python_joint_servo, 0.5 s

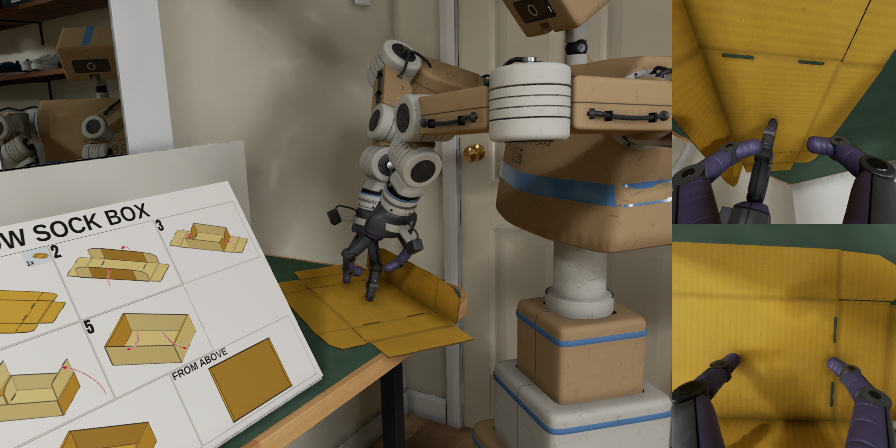R joints 114 -7 -127 91 -49 7 -91, 434 -51 17, 25 4 -97, 16 -99 0, 100, tips 0 -59 146, 0 58 146. L joints 98 23 -97 104 -57 -4 8, 428 47 66, 22 -43 -87, 95 32 8, 46, tips 0 32 130, 0 -31 131. Torso joints 473. Base. Camera 660 1043 379, -17 -96 -21, -98 18 -6
right.servo_j([1.991, -0.115, -2.222, 1.593, -0.862, 0.122, -1.592])
right.gripper.move(0.100)
right.move_thumb(0.000, -0.059, 0.146)
right.move_index(0.000, 0.058, 0.146)
left.servo_j([1.707, 0.404, -1.693, 1.812, -0.988, -0.076, 0.137])
left.gripper.move(0.046)
left.move_thumb(0.000, 0.032, 0.130)
left.move_index(0.000, -0.031, 0.131)
torso.move(0.473)
base.move(0.000, 0.000, 0.000)

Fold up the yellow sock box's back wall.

right.servo_j([1.972, -0.111, -2.231, 1.592, -0.849, 0.111, -1.597])
right.gripper.move(0.097)
right.move_thumb(0.000, -0.057, 0.147)
right.move_index(0.000, 0.056, 0.148)
left.servo_j([1.604, 0.212, -1.749, 1.072, -0.928, 0.242, -0.082])
left.move_thumb(0.000, 0.031, 0.131)
